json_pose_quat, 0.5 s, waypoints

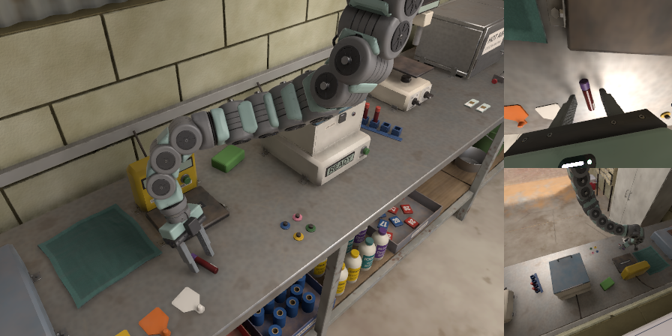R 487 -150 20, -11 37 -92, -96 -28 0, 52. Base. Camera 781 421 855, -49 -60 -64, -77 64 0
{"arm": {"position": [0.487, -0.150, 0.020], "rotation": [0.119, -0.785, 0.586, 0.160], "gripper": 0.052}, "base": [0.000, 0.000, 0.000]}

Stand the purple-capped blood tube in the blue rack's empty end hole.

{"arm": {"position": [0.487, -0.150, 0.019], "rotation": [0.117, -0.786, 0.585, 0.159], "gripper": 0.047}}
